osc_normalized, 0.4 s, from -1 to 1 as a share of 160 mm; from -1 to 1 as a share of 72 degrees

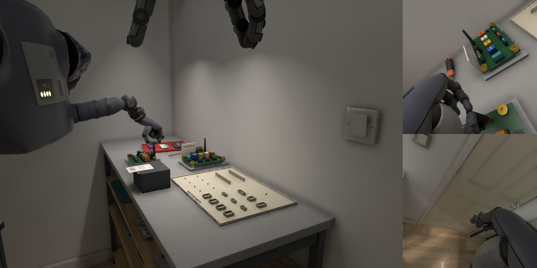R 400 -270 454, 0 0 -100, 100 0 0, 96, tips 15 -12 123, 21 106 124, 4 106 125, -13 107 122, -28 104 102. L 251 646 99, -1 0 -100, -88 -48 1, 0, tips 19 -36 106, 19 -54 108, 7 -43 64, -10 -41 57, -21 -41 52. Base. Camera 390 -573 414, 6 97 -21, 100 -6 0

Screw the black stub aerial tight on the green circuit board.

[0.000, 0.000, 0.000, 0.000, 0.000, 0.000, -1.00, 0.000, 0.000, 0.000, 0.000, 0.000, 0.000, 0.000, 0.000, 0.000, 0.000, 0.000, 0.000, 0.000, 0.000, 0.000, 0.018, -0.002, 0.004, 0.004, -0.002, -0.612, 1.00, 0.000, 0.000, 0.000, 0.000, 0.000, 0.000, 0.000, -0.006, -0.004, 0.000, -0.006, -0.005, -0.002, -0.007, -0.006, 0.000, 0.000, 0.000]
